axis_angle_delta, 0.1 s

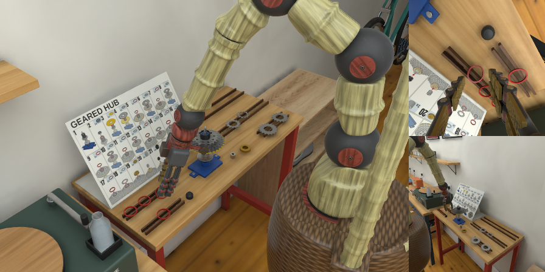R 540 58 57, 30 12 -95, -58 81 -9, 48. Base. Camera 55 821 919, 33 -73 -60, -91 -41 -1

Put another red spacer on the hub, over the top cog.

position: -0.1 0.1 0.0; rotation: 0.19 0.00 -0.98 8.6
base: 0.0 0.0 0.0
